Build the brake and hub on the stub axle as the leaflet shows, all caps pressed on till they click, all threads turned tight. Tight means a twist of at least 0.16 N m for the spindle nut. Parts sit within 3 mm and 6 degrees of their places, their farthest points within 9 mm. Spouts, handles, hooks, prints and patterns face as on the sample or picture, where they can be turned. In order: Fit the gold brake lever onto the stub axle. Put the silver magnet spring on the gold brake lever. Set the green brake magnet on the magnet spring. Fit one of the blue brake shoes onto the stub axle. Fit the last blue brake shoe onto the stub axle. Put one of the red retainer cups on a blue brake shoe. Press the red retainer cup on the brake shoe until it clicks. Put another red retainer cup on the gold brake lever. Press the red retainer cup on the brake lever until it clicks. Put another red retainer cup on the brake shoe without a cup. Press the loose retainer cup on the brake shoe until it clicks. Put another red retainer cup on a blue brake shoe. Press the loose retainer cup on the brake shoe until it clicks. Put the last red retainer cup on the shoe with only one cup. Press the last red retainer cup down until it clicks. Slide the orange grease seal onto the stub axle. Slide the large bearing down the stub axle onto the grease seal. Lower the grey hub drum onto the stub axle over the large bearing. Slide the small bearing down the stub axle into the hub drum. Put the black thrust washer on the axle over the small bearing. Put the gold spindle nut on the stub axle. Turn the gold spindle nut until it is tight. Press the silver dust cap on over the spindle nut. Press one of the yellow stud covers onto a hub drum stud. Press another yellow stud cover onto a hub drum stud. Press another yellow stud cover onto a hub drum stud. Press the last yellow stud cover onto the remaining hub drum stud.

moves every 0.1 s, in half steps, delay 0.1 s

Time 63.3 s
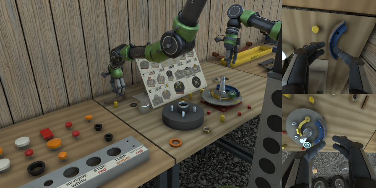C525 R610605561512598512560483578017t500482645i512517647m488517646e670560503 L463638557501600500440500580021t500520645i512481647m488481647e534558486

hold
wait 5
L499514497
L498530496
L498542496
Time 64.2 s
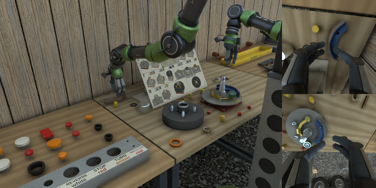C525 R610604561512598512560483578017t500482645i512517647m488517646e670560503 L463638557500600500439500580021t500520645i512481647m488481647e534558486

L499544497
L501532498
hold
hold
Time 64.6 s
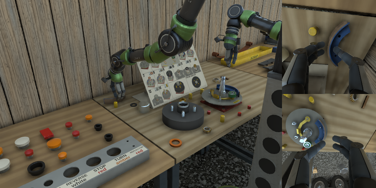C525 R610605561512598512560483578017t500482645i512517647m488517646e670560503 L463645557501600500439500580021t500520645i512481647m488481647e532556488

Lt500496500i500505500m500504500
Lt500495500m500505500
Lt500495500i500506500m500505500
Lt500495500i500506500m500505500
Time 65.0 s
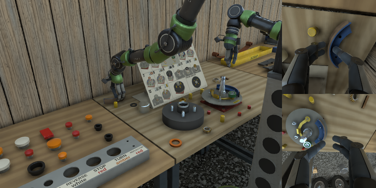C525 R610604561512598512560483578017t500482645i512517647m488517646e670560503 L463645557500600500439500580014t500516645i512485647m488484647e532556488

Lt500495500i500506500m500505500
Lt500495500i500506500m500505500
L501500498t500495500i500506500m500505500
Lt500497500i500501499m500505500
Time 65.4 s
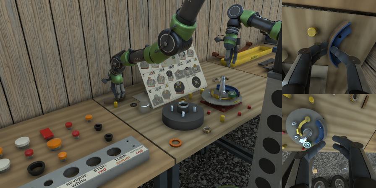C525 R610605561512598512560483578017t500482645i512517647m488517646e670560503 L463645557500600500439500580004t500511646i512491647m488489647e532556488

L501500498t500499500i500503499m500501500
Lt500486493i500513494m500510495
Lt500474484i500523488m500520489
Lt500467476i500529483m500527484
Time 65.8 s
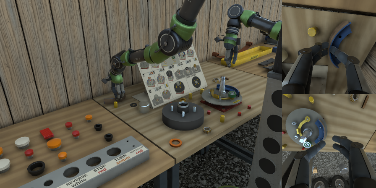C525 R610605561512598512560483578017t500482645i512517647m488517646e670560503 L463646557500600500439500580000t500509645i512492647m488492646e531556488

Lt500468478m500526485
hold
hold
L502484497499500502500
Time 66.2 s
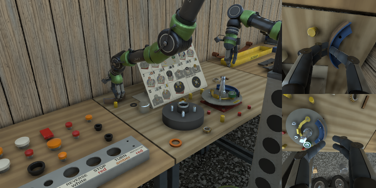C525 R610605561512598512560483578017t500482645i512517647m488517646e670560503 L463646557500600500439500580000t500508644i512492647m488492646e531556488

L506470490498502503500
L515456467493508512500
L530448439485516521500
L548436414479522527500
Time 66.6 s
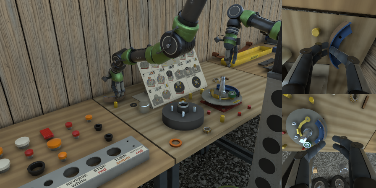C525 R610605561512598512560483578017t500482645i512517647m488517646e670560503 L464642555498600498441500581000t500508644i512492647m488492646e534558486

L562428402478524529500
L577422402478522524500
L585422404480522521500
L593422409482520517500
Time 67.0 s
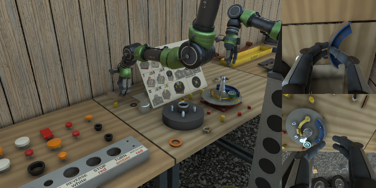C525 R610604561512598512560483578017t500482645i512517647m488517646e670560503 L475630538481597487452503588000t500508644i512492647m488492646e553565469

L601426416484522514500
L608428423485522509500t500470480
L614432429487524506500
L622438434486526503500
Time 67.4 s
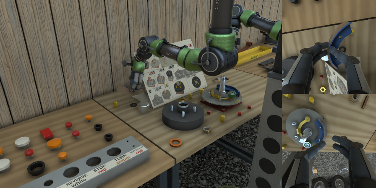C525 R610605561512598512560483578017t500482645i512517647m488517646e670560503 L490619526473594482463507593000t500508644i512492647m488492646e567565453

L628444440488530500500
L635456449489536498500
L638466458490540496500
L643482470493546493500
